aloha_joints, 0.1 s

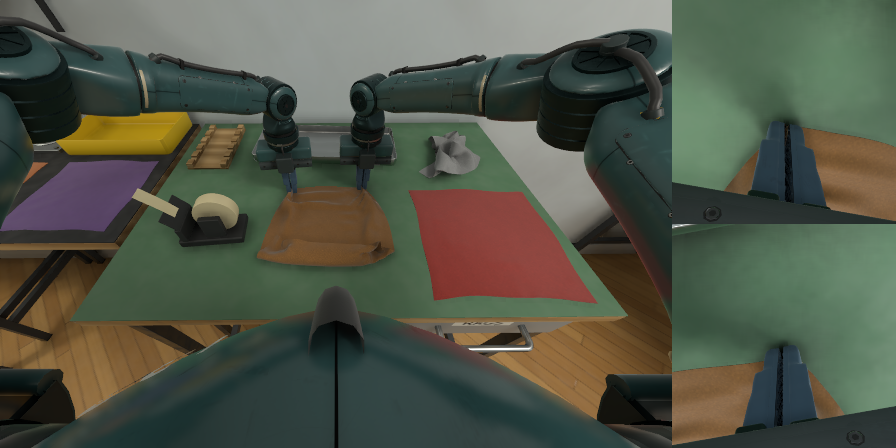R joints 101 8 -120 61 114 -72 45, 568 -64 833, 0 0 -100, 2 -100 0, 2. L joints 104 16 -123 71 113 -69 53, 555 109 833, 1 0 -100, 12 -99 0, 2. Torso joints 303. Base. Head 0 50. Camera 105 0 1227, 64 0 -76, 0 -100 0
[1.818, 0.288, -2.139, 1.240, 1.979, -1.196, 0.926, 0.02, 1.760, 0.145, -2.089, 1.060, 1.996, -1.256, 0.777, 0.02, 0.303, 0.000, 0.000, 0.000, 0.001, 0.872]

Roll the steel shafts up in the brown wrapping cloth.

[1.810, 0.284, -2.139, 1.234, 1.979, -1.194, 0.923, 0.04, 1.750, 0.141, -2.089, 1.051, 1.996, -1.254, 0.773, 0.03, 0.303, 0.000, 0.000, 0.000, 0.003, 0.872]
